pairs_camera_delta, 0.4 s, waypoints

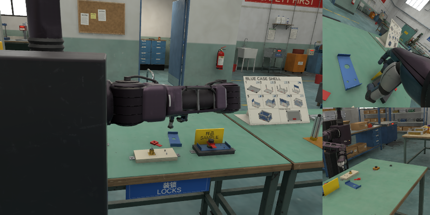R 69 73 1080, 5 83 56, 69 -43 58, 35, tips 13 6 93, 13 72 94, 5 37 63, -8 33 56, -18 32 50. Base. Camera 504, 5 -95 -30

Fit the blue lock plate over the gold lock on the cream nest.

position x=+2 y=-17 z=+42 rotation rx=-6.4 ry=+18.4 rz=+13.6 grip=+1 thumb thumb_x=+0 thumb_y=+0 thumb_z=+0 index index_x=+1 index_y=+0 index_z=+0 middle middle_x=+0 middle_y=-1 middle_z=+0 ring ring_x=+0 ring_y=+0 ring_z=+0 little little_x=+0 little_y=+0 little_z=+0 | base forward=+0 left=+0 turn_left=+0.0
